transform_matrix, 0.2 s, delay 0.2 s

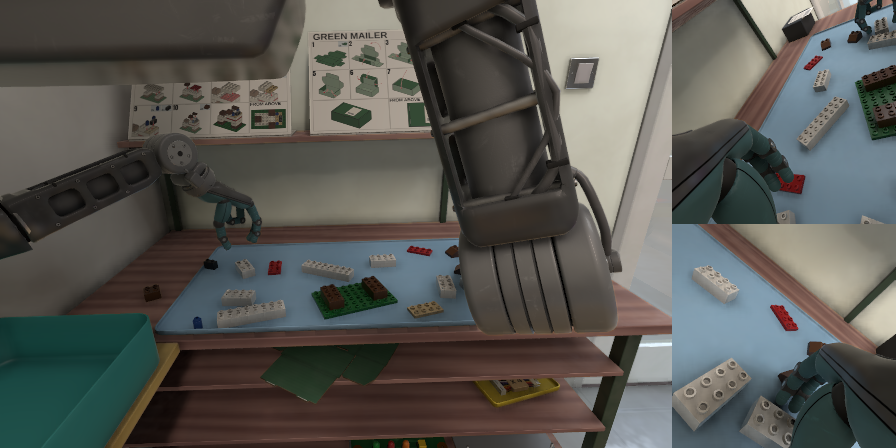R 380 -510 27, 0 -1 -100, 100 6 0, 49, tips 15 15 124, 23 79 126, 6 79 125, -10 40 66. L 431 3 127, -1 0 -100, -67 74 0, 43, tips 15 -18 124, 24 -76 126, 6 -76 125, -10 -40 66. Base. Camera -257 -168 399, 94 -5 -34, -7 -100 -3
right matrix: -0.060 0.998 0.004 0.380 0.998 0.060 -0.006 -0.510 -0.006 0.004 -1.000 0.027; gripper: 0.049; thumb: 0.015 0.015 0.124; index: 0.023 0.079 0.126; middle: 0.006 0.079 0.125; ring: -0.010 0.040 0.066
left matrix: -0.744 -0.669 -0.005 0.431 -0.669 0.744 -0.001 0.003 0.005 0.003 -1.000 0.127; gripper: 0.043; thumb: 0.015 -0.018 0.124; index: 0.024 -0.076 0.126; middle: 0.006 -0.076 0.125; ring: -0.010 -0.040 0.066
base: 0.000 0.000 0.000

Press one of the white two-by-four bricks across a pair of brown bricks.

right matrix: -0.069 0.998 0.008 0.381 0.998 0.069 0.000 -0.511 0.000 0.009 -1.000 0.025; gripper: 0.038; thumb: 0.015 0.020 0.124; index: 0.023 0.073 0.126; middle: 0.006 0.074 0.125; ring: -0.010 0.040 0.065
left index: 0.024 -0.076 0.125
